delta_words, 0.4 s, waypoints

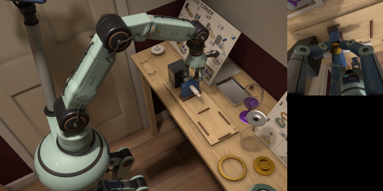R 114 979 928, -1 100 0, -37 -1 -93, 18, tips 0 -16 146, 16 8 146, -14 10 146. Base. Camera 1101, -10 75 65, 99 13 0

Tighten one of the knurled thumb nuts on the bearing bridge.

R right 0 cw 1 close 4t500499500i500501500m499501500 B500500500
